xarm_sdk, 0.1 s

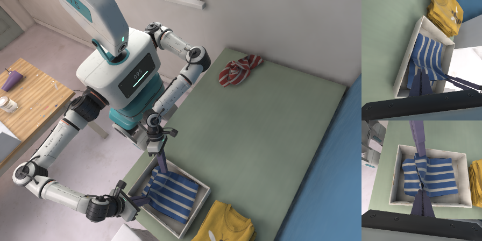R 402 -387 85, 9 38 -92, 99 -8 6, 3. L 391 -239 93, 31 -45 -84, 42 -73 54, 3. Base. Camera 770 -321 1004, -43 30 -85, 80 57 -20
right.set_servo_cartesian([402.1, -387.2, 84.6, 176.2, -22.6, 86.9])
right.set_gripper_position(17)
left.set_servo_cartesian([391.0, -238.7, 93.5, 147.3, -1.9, 31.5])
left.set_gripper_position(17)
base.move(0.0, 0.0, 0.0)

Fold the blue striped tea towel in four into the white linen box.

right.set_servo_cartesian([388.4, -387.4, 70.7, 177.4, -21.5, 87.0])
right.set_gripper_position(0)
left.set_servo_cartesian([376.9, -238.4, 80.6, 149.1, -3.6, 27.9])
left.set_gripper_position(35)
base.move(-0.2, -0.1, 0.0)
